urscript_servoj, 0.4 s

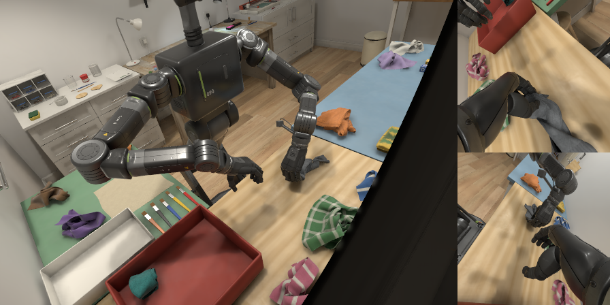R joints 76 67 -87 119 101 -51 -36, 359 -187 970, 1 0 -100, 17 99 0, 60, tips 15 9 124, 21 84 125, 4 84 125, -13 85 122, -28 87 109. L joints 46 25 -63 97 63 -76 -29, 392 33 849, 0 22 -98, -3 98 22, 3, tips 17 -42 122, 20 -60 126, 4 -58 125, -13 -55 122, -27 -57 109. Torso joints 357. Base. Camera 843 -561 1619, -63 44 -64, 68 72 -17
servoj([1.3292, 1.1688, -1.5260, 2.0717, 1.7581, -0.8976, -0.6353]) # right
rq_move(96) # right
set_thumb([0.015, 0.009, 0.124]) # right
set_index([0.021, 0.084, 0.125]) # right
set_middle([0.004, 0.084, 0.125]) # right
set_ring([-0.013, 0.085, 0.122]) # right
set_little([-0.028, 0.087, 0.109]) # right
servoj([0.8049, 0.4349, -1.0962, 1.6923, 1.0948, -1.3343, -0.5142]) # left
rq_move(248) # left
set_thumb([0.017, -0.042, 0.122]) # left
set_index([0.020, -0.060, 0.126]) # left
set_middle([0.004, -0.058, 0.125]) # left
set_ring([-0.013, -0.055, 0.122]) # left
set_little([-0.027, -0.057, 0.109]) # left
set_torso([0.357])
set_base([0.000, 0.000, 0.0000])

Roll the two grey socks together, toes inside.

rq_move(95) # right
set_index([0.021, 0.085, 0.125]) # right
set_little([-0.027, 0.087, 0.109]) # right
servoj([0.8056, 0.4490, -1.0786, 1.7045, 1.1227, -1.3350, -0.5221]) # left
rq_move(255) # left
set_thumb([0.017, -0.054, 0.117]) # left
set_index([0.020, -0.048, 0.122]) # left
set_middle([0.005, -0.053, 0.123]) # left
set_ring([-0.013, -0.053, 0.122]) # left
set_little([-0.027, -0.056, 0.109]) # left
set_base([0.000, 0.000, -0.0002])
